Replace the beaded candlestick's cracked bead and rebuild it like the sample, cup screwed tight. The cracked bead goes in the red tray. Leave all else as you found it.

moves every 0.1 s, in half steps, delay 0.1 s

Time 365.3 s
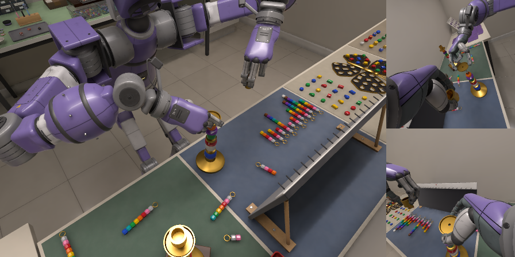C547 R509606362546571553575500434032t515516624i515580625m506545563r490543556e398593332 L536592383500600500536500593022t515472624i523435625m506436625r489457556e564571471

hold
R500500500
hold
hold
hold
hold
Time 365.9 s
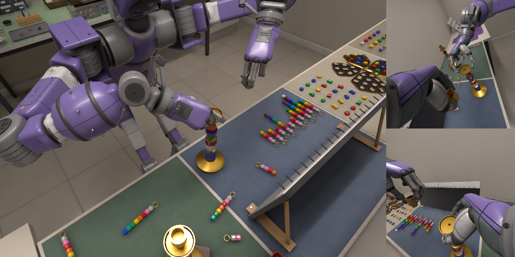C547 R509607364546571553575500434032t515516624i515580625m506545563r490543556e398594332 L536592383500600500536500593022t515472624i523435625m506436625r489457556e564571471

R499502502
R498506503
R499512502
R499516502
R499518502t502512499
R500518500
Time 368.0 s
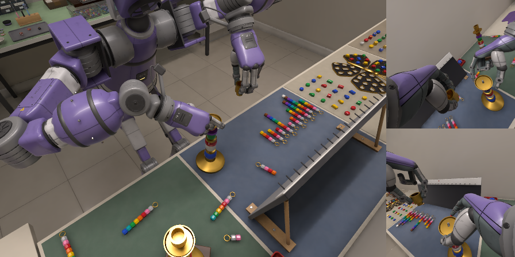C547 R507610362545571555578500437041t515509625i515586625m506544566r490541559e395595333 L528595377500600500452500587022t514472624i523435625m506436625r489457556e560559460

R462516460500502500500m500500506r500499506 L475508484499426502500
R469550465m500500505r500500504 L476508482500426500500e456456421
R477580473500502500500r500500503 L476508482500426500500e449458418
R481592479500504500500t499500500 L477508483500426500500e448470419
R483590483 L476506485500426500500e446480421
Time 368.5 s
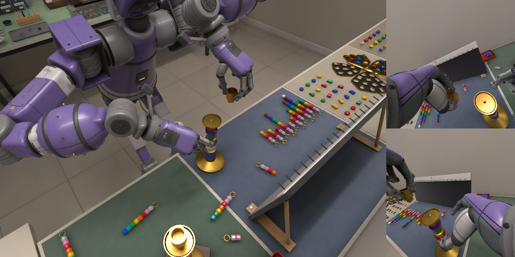C547 R500624353546571554576500435043t515507625i515586625m506543574r490540566e384598337 L522597373500600500407500538022t514472624i523435625m506436625r489457556e549549439

R486570485 L475508484500424500500t502490498e444486424
R491544488498502499500 L476508482500426500500e437478437
R496524495 L479508485500426500500e436476445
L478506486500428500500e441486449
R500500500 L476508485500438500500e443488456
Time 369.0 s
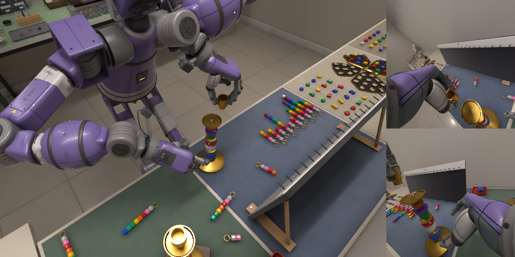C547 R498635351547571553575499434043t515507625i515586625m506543574r490540566e381602338 L516599369500600500404500471022t515472624i523435625m506436625r489457556e533544422

L474512481500450500500e447492461
L473514480498472499500e461502469
L473516483e473508475
L483510490
hold
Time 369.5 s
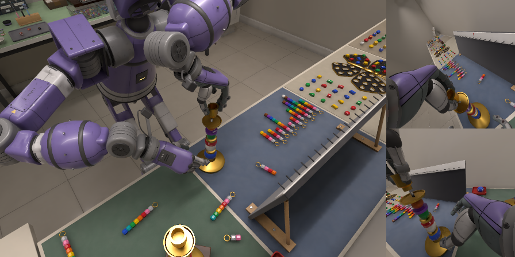C547 R498635351547571553575499434043t515507625i515586625m506543574r490540566e381602338 L509602365501600500414501449022t515472624i523435625m506436625r489457556e524544415

hold
hold
hold
hold
L500500500500498500500
hold
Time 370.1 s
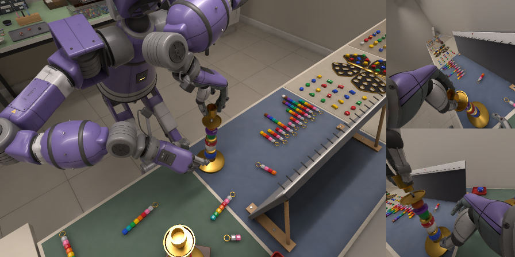C547 R498635351547571553575499434043t515507625i515586625m506543574r490540566e381602338 L509602364500600500414500448022t515472624i523435625m506436625r489457556e524544415

hold
hold
R505518506
R511538513 L501500498t500491497m500506497
R516562519
R522574524
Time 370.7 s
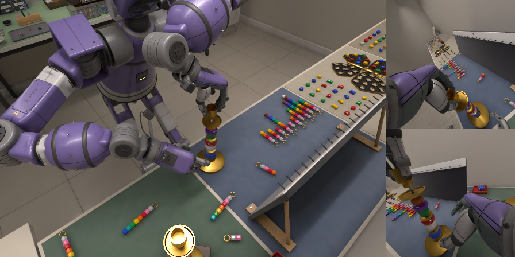C547 R499641353547571553575499434043t515507625i515586625m506543574r490540566e384606338 L510602364500600500415500448022t515472624i523435625m506436625r489457556e524544414

R526568532 L498502499
R530554534
R524540528
R517532520 L501500498
R508522509499500502500
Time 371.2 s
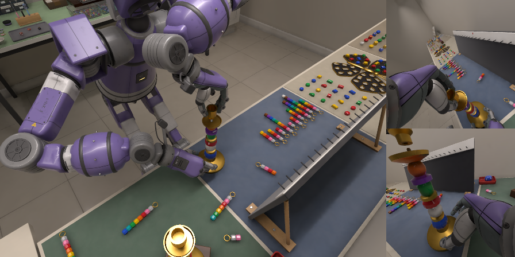C547 R506656360547571553575500434043t515507625i515586625m506543574r490540566e391617340 L509603364500600500415500448022t515473624i523435625m506436625r489457556e524545414

R500514500
hold
Rt500502500i500496500
R498506499t500506500i500492500m500500498r500500498
Rt500509500i500489500m500500497r500500497
Rm500500497 L500500500
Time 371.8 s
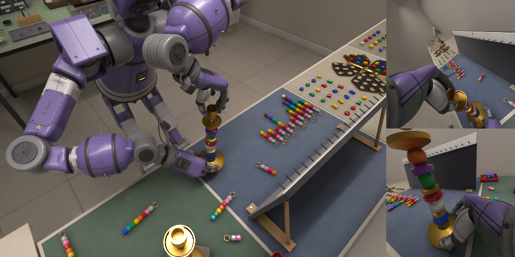C547 R506658361547571553576499435042t516507625i516586625m506543572r490541564e391618340 L509603364500600500415500448022t515473624i523435625m506436625r489457556e524545414

Rt499508500i500490500m500500497r500500497 L500502500
Ri500492500m500500497r500500497 L499504502
Rt499506500m500500497 L500506500
Rt498505500i499494500m500500497r500500497 L500506500
Rm500500497 L500508500
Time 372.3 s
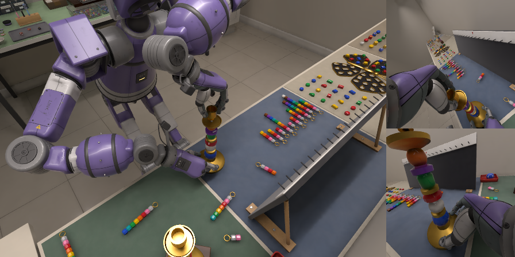C547 R506658361547571553576499434041t517508625i516585626m506543568r490541560e391618340 L509604364500600500415500448022t515473624i523435625m506436625r489457556e524545414

Rt498504500i499495500m500501498r500501498 L500508500i500505498m500505498
L500510500
Rr500501500 L500510500
hold
hold
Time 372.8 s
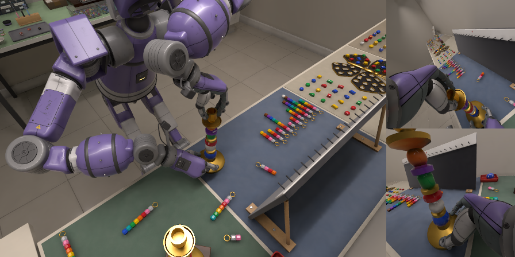C547 R506658361547571553576499435042t517508625i516585626m506544566r490542558e391618340 L509606364501600500415500448022t515472624i524436625m506436625r489457556e524546413

hold
L498500499502522501500
L498500499502548501500
L500500500499576502500
L500500500499594502500e543486546
L498500499500602500500
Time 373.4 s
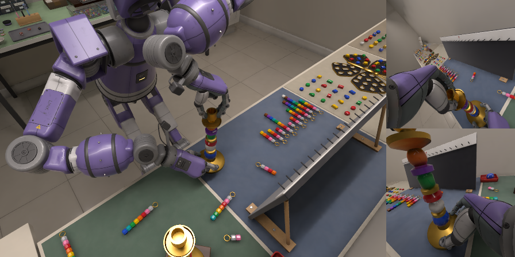C547 R506658361547571553576499435042t517508625i516585626m506544566r490542559e391618340 L509606364500600500401500487022t515472623i524435625m506435625r489457556e531544420

L498500499500606500500
L498500499500606500500e581536559
L500500500500604500500
L500500500500604500500
L498500499500606500500e567550571
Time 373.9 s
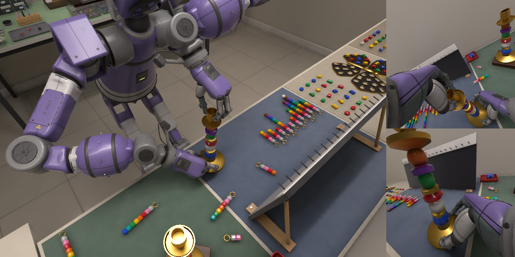C547 R506658361547571553576499434042t516508625i516585626m506544566r490542559e391618340 L509606364500600500433500574022t514472623i524436625m506435625r489457556e549552436

L498500499500608503500
L500500500500608503500e544554555
L500500500499604502500
L500500500497602500500
L501500498500602500500
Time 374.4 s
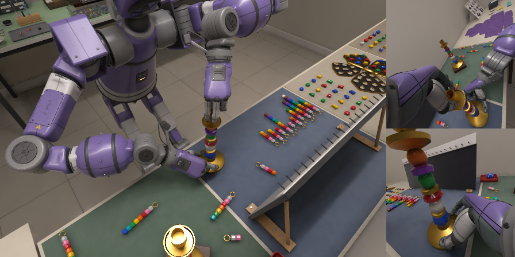C547 R506658361547571553576499435042t516508625i516585626m506544566r490542559e391618340 L509606364500600500514500599022t514472623i524436625m506436625r489457556e559564448

L501500498500600500500
L500500497500606500500
L498500499498606499500e481534434
L498500499498590499500
R498506499502500501500 L500500500500566500500
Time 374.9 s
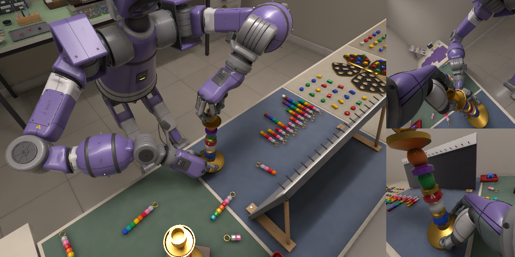C547 R506658361547571553576499434042t516508625i516585626m506544566r490542559e391618340 L509606364499600500592501539022t515473624i524436625m506436625r489457556e558578435

L500500500500540500500
Rm500500501
R499506502t499504500
Rt499503500r500500501
Ri500497500m500500501 L500500500501500498500t500492499i499504499m500503499
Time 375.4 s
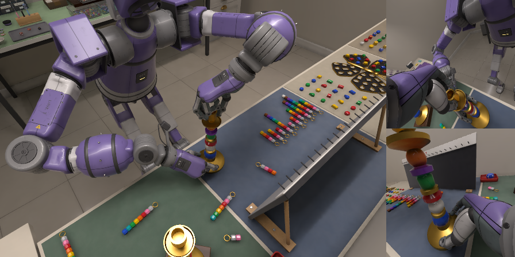C547 R506658361547571553576499434042t516508625i516585626m506544566r490542559e391618340 L509606364499600499599501516022t515473624i524436625m506436625r489457556e556579431

L500500500501496498500t500496500i499501500m500501500
Ri499497500r500500501 L500500500501488498500t500501500i500499500m500499500e504488511
Rm500500501 L500500500501462498500i500499500m500499500
L500500500500430500500t500502500i500498500m500498500
L500500500500408500500t500502500i500498500m500498500
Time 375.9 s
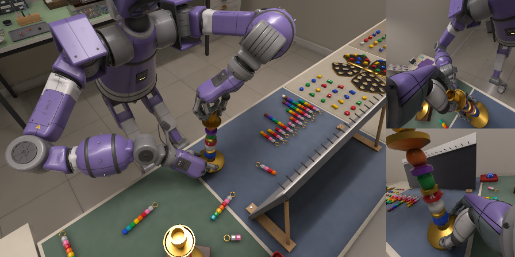C547 R506658361547571553576499435042t517508625i516585626m506544567r490542560e391618340 L509606364500600500593500536025t515475624i524435625m506435625r489457556e559576437

L502500501500398500500i500497500m500497500e517458565
L500498500499396502500i500497500m500496500r500501501
L499498502499400502500i500497500r500501505
L498500499500400500500m500497500
L498500499500396500500t500501500i500498500r500501505e474436488
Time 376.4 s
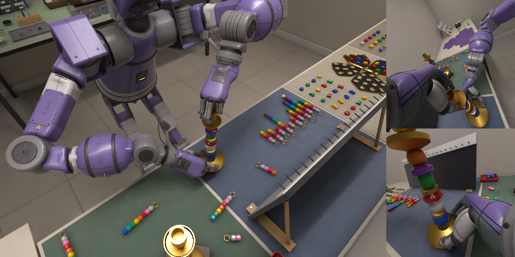C547 R506658361547571553576499435042t517508625i516585626m506544568r490542560e391618340 L509606364500600500538500593031t515476624i524431625m506431625r489458557e560567448

Re501496498 L500500497499394502500r501501505
L501500498500392500500
L501500498500390500500r500501503e450466426
L500500497500390500500r500501502
L498500499500390500500
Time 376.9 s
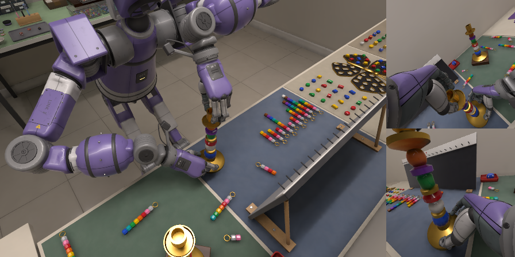C547 R506658361547571553576499435042t517508625i516585626m506544568r490542560e391617340 L509606364500600500437500577033t515477624i524429625m506429625r490459565e548552433

L500500500501390498500e423468426
L500500500503390500500e423474433
L500502500502390501500
L498502499500394500500e439500448
L500502500501404498500e441490462
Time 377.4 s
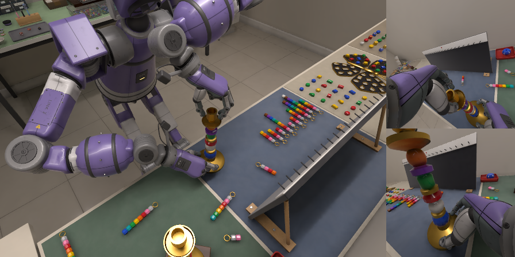C547 R506658361547571553576499435042t517508625i516585626m506544568r490542560e391618340 L509606364500600500400500497033t515477624i524429625m506429625r490460566e533547419

L500498500501428498500e452484477
L500500500500466500500
hold
hold
hold
